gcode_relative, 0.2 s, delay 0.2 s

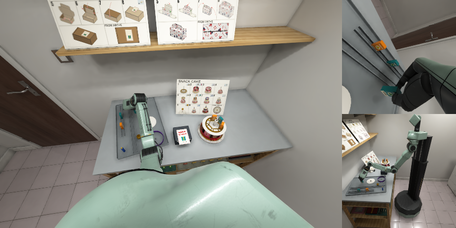R 735 -244 912, 37 -41 -83, 67 74 -7, 3, tips 19 40 148, 21 70 150, 8 53 77, -13 50 69. Base. Head -43 52. Camera 85 -51 1611, 45 -42 -79, -68 -73 0

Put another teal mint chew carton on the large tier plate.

G91 G1 X-38.2 Y-26.1 Z9.2 A0.1 B-0.1 C-3.8 S0.0
